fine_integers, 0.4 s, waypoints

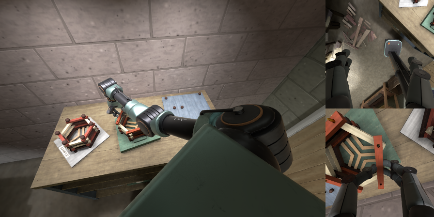R 646 -208 1032, 0 0 -100, 81 59 0, 9, tips 0 -13 144, 12 13 146, -12 13 146. L 380 353 1441, 0 0 -100, 0 -100 0, 126, tips 0 75 145, 12 -74 147, -12 -74 147. Base. Head -45 50. Camera 109 -53 1683, 45 -45 -77, -71 -71 0
64623,-20775,103151,14251,27996,-48,923,0,-1338,14422,1151,1286,14620,-1152,1303,14599,37967,35322,144093,31403,-2,-26,12610,0,7514,14544,1151,-7409,14653,-1151,-7409,14653,0,0,0,-7842,8741

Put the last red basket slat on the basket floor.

64587,-20790,102512,14251,27989,-44,0,0,980,13150,1152,-671,13664,-1152,-528,13728,37983,35325,144086,31407,0,-25,12610,0,7514,14545,1152,-7409,14653,-1151,-7409,14653,14,8,1,-7818,8732
